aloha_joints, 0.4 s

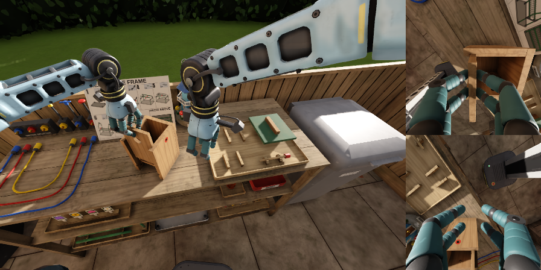R joints 145 -3 -132 96 -28 60 75, 409 23 299, 0 0 -100, -95 30 0, 27, tips 18 -21 131, 19 22 131, -19 22 131, -19 -23 131. L joints 101 56 -96 95 -83 94 20, 498 283 265, -1 0 -100, 95 -31 -1, 5, tips 19 9 131, 19 -12 131, -19 -12 131, -19 9 130. Torso joints 810. Base. Head 4 47. Camera 134 8 650, 68 5 -73, 7 -100 0
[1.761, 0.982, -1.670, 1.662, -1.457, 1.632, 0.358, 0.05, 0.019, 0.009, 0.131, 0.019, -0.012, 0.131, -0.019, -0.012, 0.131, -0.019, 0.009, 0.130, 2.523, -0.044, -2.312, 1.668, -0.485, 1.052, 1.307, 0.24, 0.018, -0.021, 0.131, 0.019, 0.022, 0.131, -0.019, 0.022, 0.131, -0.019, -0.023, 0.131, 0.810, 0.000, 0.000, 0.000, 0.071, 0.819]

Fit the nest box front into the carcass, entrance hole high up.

[1.653, 0.992, -1.709, 1.680, -1.530, 1.506, 0.363, 0.00, 0.019, -0.014, 0.118, 0.019, 0.025, 0.106, -0.019, 0.024, 0.108, -0.019, -0.025, 0.105, 2.524, -0.043, -2.312, 1.670, -0.485, 1.051, 1.307, 0.22, 0.018, -0.021, 0.131, 0.019, 0.019, 0.130, -0.019, 0.020, 0.131, -0.019, -0.020, 0.132, 0.810, 0.000, 0.000, 0.000, 0.070, 0.819]
